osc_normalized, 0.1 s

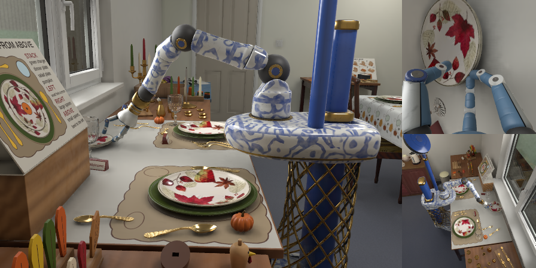R 695 -211 37, 60 -1 -80, -80 2 -60, 26, tips 0 -45 147, 7 6 147, -6 7 146. Base. Camera 319 1305 457, 0 -97 -25, -100 0 2

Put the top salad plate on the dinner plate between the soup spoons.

[0.000, 0.000, 0.000, 0.001, -0.101, -0.001, 0.85, 0.000, 0.000, 0.000, -0.006, -0.007, -0.005, 0.003, -0.018, -0.006, 0.000, 0.000, 0.000]
